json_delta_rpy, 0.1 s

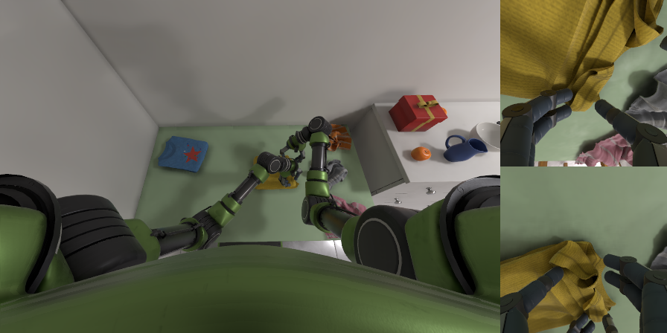R 514 -214 826, -19 4 -98, -15 -99 -1, 50, tips 0 -34 145, 12 33 146, -12 33 146. L 392 -206 827, -14 -31 -94, 44 -87 22, 28, tips 0 23 145, 12 -22 146, -12 -22 146. Base. Head 0 64. Camera 95 -1 1603, 43 0 -90, 0 -100 0

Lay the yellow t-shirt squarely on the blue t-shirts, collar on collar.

{"right": {"position": {"x": 0.1, "y": -7.7, "z": 0.1}, "rotation": {"roll": -0.2, "pitch": 0.3, "yaw": -0.8}, "grip": 0.40}, "left": {"position": {"x": 0.3, "y": -7.4, "z": -0.2}, "rotation": {"roll": 0.1, "pitch": 0.7, "yaw": -0.3}}}
